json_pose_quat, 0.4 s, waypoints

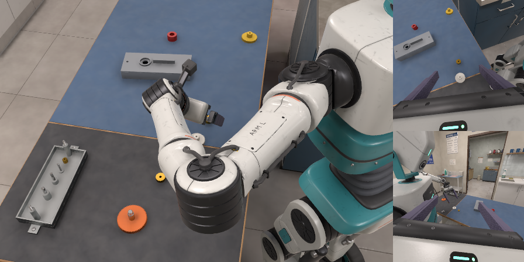R 275 -197 428, 16 97 -19, 97 -19 -16, 128. L 295 343 128, 38 -48 -79, -79 -62 0, 128. Base. Camera -312 654 883, 57 -29 -77, -46 -89 0
{"right": {"position": [0.275, -0.197, 0.428], "rotation": [0.451, -0.628, -0.449, -0.448], "gripper": 0.128}, "left": {"position": [0.295, 0.343, 0.128], "rotation": [0.143, 0.852, -0.412, 0.290], "gripper": 0.128}, "base": [0.000, 0.000, 0.000]}

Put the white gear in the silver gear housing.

{"left": {"position": [0.294, 0.344, 0.063], "rotation": [0.141, 0.852, -0.412, 0.289], "gripper": 0.092}}
